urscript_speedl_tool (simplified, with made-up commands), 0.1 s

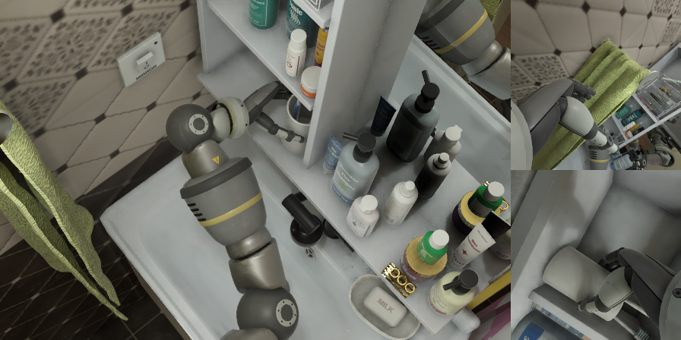R 93 1037 529, 91 35 -21, 20 7 98, 59, tips 14 4 105, 18 76 106, 3 75 105, -10 73 102, -23 75 92. L -306 679 184, 86 14 49, 50 -6 -86, 81, tips 13 10 103, 18 -89 104, 3 -90 105, -11 -90 102, -24 -88 86. Camera 2186, 1 92 39, 100 -2 0

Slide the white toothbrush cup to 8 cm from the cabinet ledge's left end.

right: speedl(in_tool([0.011, 0.019, -0.035, -0.24, -0.02, -0.09]), a=5)
right: rq_move(115)
right: set_thumb([0.000, 0.000, 0.000])
right: set_index([0.000, 0.000, 0.000])
right: set_middle([0.000, 0.000, 0.000])
right: set_ring([0.000, 0.000, 0.000])
right: set_little([0.000, 0.000, 0.000])
left: speedl(in_tool([0.000, 0.000, 0.000, 0.00, 0.00, 0.00]), a=5)
left: rq_move(0)
left: set_thumb([0.000, 0.000, 0.000])
left: set_index([0.000, 0.000, 0.000])
left: set_middle([0.000, 0.000, 0.000])
left: set_ring([0.000, 0.000, 0.000])
left: set_little([0.000, 0.000, 0.000])
